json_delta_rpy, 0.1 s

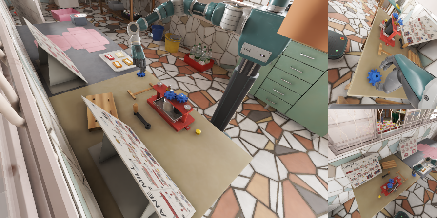R 374 -512 52, 0 0 -100, 42 91 0, 45, tips 15 17 124, 24 77 125, 6 77 125, -10 40 66, -22 39 60. Base. Camera 976 153 592, -57 -42 -71, -67 74 11

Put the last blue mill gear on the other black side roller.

{"arm": {"position": {"x": 0.1, "y": 0.2, "z": -6.8}, "grip": 0.41, "thumb": {"thumb_x": -0.1, "thumb_y": 5.0, "thumb_z": 0.0}, "index": {"index_x": 0.0, "index_y": -4.1, "index_z": 0.0}, "middle": {"middle_x": 0.0, "middle_y": -4.9, "middle_z": 0.0}}}
